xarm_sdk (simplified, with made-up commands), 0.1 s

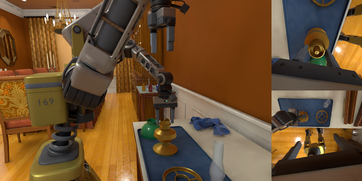R 320 -119 1255, 0 0 -100, 0 -100 0, 110. L 416 28 921, 0 0 -100, -95 32 0, 59. Base. Camera 38 -652 1217, 32 93 -18, 94 -33 -4
right.set_servo_cartesian([320.0, -118.6, 1254.8, -180.0, 0.1, 0.0])
right.set_gripper_position(850)
left.set_servo_cartesian([415.9, 28.3, 920.5, -179.9, -0.1, -108.8])
left.set_gripper_position(453)
base.move(0.0, 0.0, 0.0)

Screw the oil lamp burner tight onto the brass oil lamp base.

right.set_servo_cartesian([320.0, -118.5, 1254.9, -180.0, 0.1, 0.0])
left.set_servo_cartesian([415.8, 28.4, 920.1, -179.9, -0.1, -107.9])
base.move(-0.2, 0.0, 0.0)
